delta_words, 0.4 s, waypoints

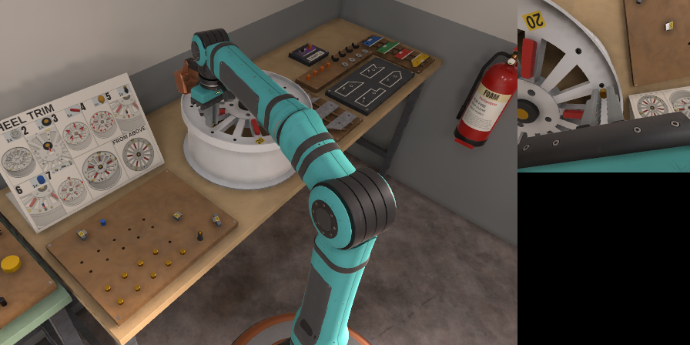R -76 723 938, 0 100 0, -65 0 -76, 11. Base. Camera 919, 6 70 71, 100 -8 0

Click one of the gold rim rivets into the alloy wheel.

R right 1 down 11 away 4 tipaway 0 close 11 B500500500
